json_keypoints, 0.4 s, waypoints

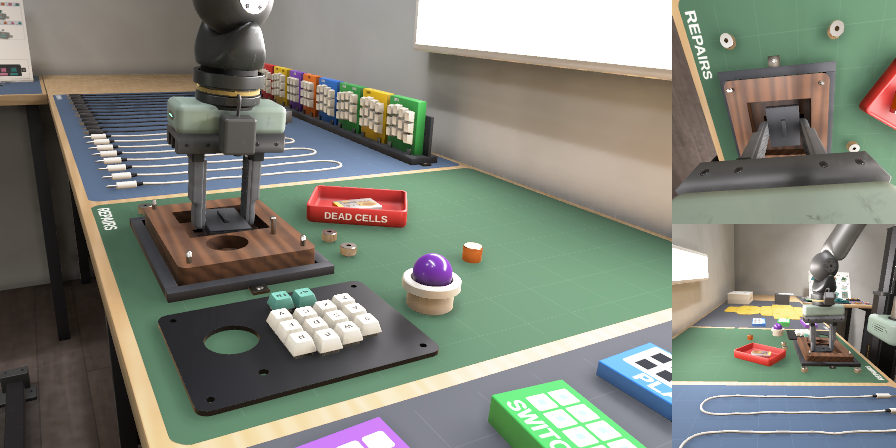R 275 -403 29, 5 6 -100, 2 -100 -6, 43. Base. Camera -315 -247 235, 84 -42 -34, -43 -90 3
{"arm": {"points": [268.7, -410.3, 149.0, 274.4, -371.9, 31.2, 275.7, -434.7, 27.6]}, "base": [0.0, 0.0, 0.000]}

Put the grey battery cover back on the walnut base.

{"arm": {"points": [276.4, -402.5, 137.7, 276.0, -375.6, 17.8, 277.3, -428.9, 17.7]}, "base": [-0.1, 0.0, 0.000]}
